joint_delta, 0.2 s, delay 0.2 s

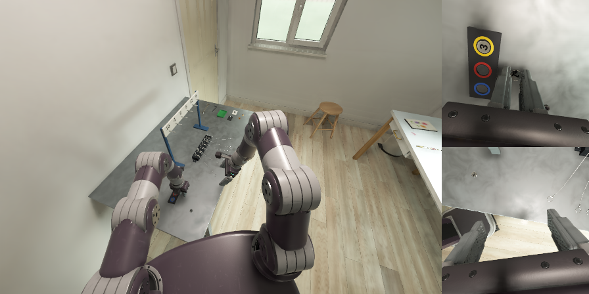R joints 7 29 39 92 66 27 37, 459 -142 1026, 17 40 -90, 96 -27 6, 94. L joints -12 85 -5 80 2 20 162, 498 91 851, 0 -1 -100, -48 -87 1, 17. Torso joints 886. Camera 20 -21 1760, 64 -16 -75, -25 -97 0

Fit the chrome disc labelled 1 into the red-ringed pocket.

L554507498477497521449497
